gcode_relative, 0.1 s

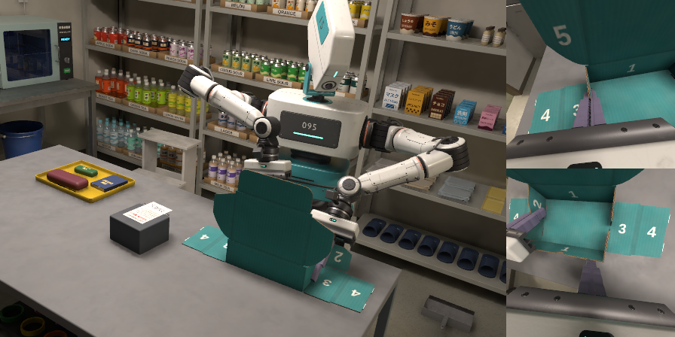R 457 -20 69, 21 18 -96, -14 -97 -21, 0. L 611 154 20, 72 -13 -68, -18 -98 0, 3. Base. Camera 1672 304 718, -89 -28 -37, -34 94 9

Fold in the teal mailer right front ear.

T1 G91 G1 X5.6 Y-0.6 Z-0.1 A0.0 B0.0 C0.0 S0.3
T2 G91 G1 X0.0 Y0.0 Z0.0 A0.0 B0.0 C0.0 S3.5
